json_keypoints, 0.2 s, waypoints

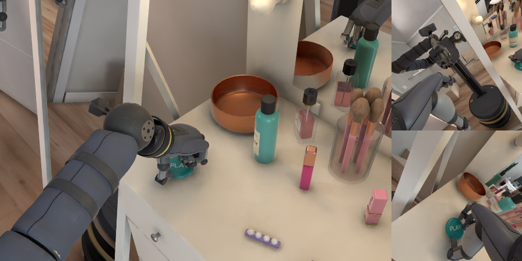R 514 -360 2, 0 0 -100, 99 12 0, 31, tips 16 15 108, 16 78 108, 6 44 72, -10 40 64, -21 40 57. L 435 -72 256, 0 0 -100, -100 0 0, 96, tips 15 12 123, 21 -106 124, 4 -106 125, -13 -107 122, -28 -104 102. Camera 198 -807 623, 45 56 -69, 74 -67 -6
{"right": {"points": [514.2, -360.0, 122.4, 489.2, -362.8, 2.4, 539.4, -356.7, 2.4], "thumb": [15.6, 15.5, 107.8], "index": [15.8, 78.1, 108.2], "middle": [6.0, 43.9, 72.2], "ring": [-9.6, 40.4, 63.9], "little": [-21.1, 39.5, 57.3]}, "left": {"points": [435.2, -72.3, 376.4, 377.2, -72.4, 256.4, 493.2, -72.2, 256.4], "thumb": [15.1, 12.0, 123.1], "index": [21.1, -105.7, 124.2], "middle": [4.0, -106.2, 125.3], "ring": [-12.5, -106.9, 121.6], "little": [-28.2, -104.4, 102.2]}}

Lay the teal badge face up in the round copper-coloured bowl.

{"right": {"points": [514.3, -360.2, 129.2, 496.6, -362.0, 9.2, 532.2, -357.7, 9.2], "thumb": [16.6, 21.5, 105.8], "index": [16.9, 73.7, 106.9], "middle": [6.0, 43.9, 69.2], "ring": [-9.6, 40.4, 60.9], "little": [-20.9, 38.9, 56.2]}, "left": {"points": [435.4, -72.3, 376.4, 377.3, -72.4, 256.4, 493.3, -72.2, 256.4]}}
